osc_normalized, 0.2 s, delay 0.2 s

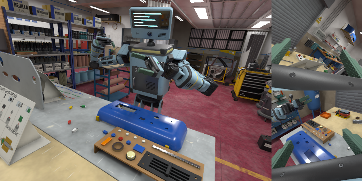R 345 -220 452, 57 77 -29, 81 -58 5, 110. L 606 204 398, 81 -54 22, -57 -68 46, 110. Base. Camera 1153 510 479, -83 -46 -33, -50 86 8

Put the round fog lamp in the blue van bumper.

[0.000, 0.000, 0.000, 0.000, 0.000, 0.000, -1.00, 0.070, 0.105, -0.342, 0.244, 0.219, 0.112, -1.00, 0.000, 0.000, 0.000]
